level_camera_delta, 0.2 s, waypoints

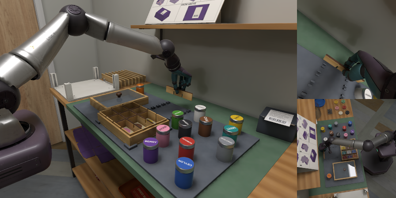R 145 294 850, 0 100 0, 77 0 64, 1, tips 15 38 124, 21 54 125, 5 54 125, -10 40 66, -21 39 60. Base. Camera 394, 0 37 93, 100 1 0

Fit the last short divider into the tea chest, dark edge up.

R497494497501495500499t501509497i500496498m500496498l500500500 B500500500
